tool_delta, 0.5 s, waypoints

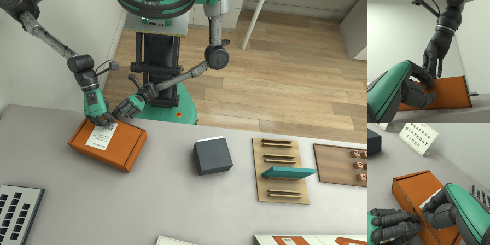R -230 752 383, 22 97 -7, 16 -11 -98, 0, tips 13 41 123, 22 48 125, 3 49 125, -13 52 121, -28 53 109. L -228 791 420, -68 20 -71, -16 90 41, 11, tips 15 -33 125, 24 -60 125, 7 -58 124, -10 -40 66, -21 -39 60. Base. Camera 1689, 5 89 45, 100 -6 0

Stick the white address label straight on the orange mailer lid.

R499498470502501501527t500477502i502526504m499524503r498521502l498519503 L509486472500500500527t500514500i500486500m499478501r500500500l500499499 B500500500
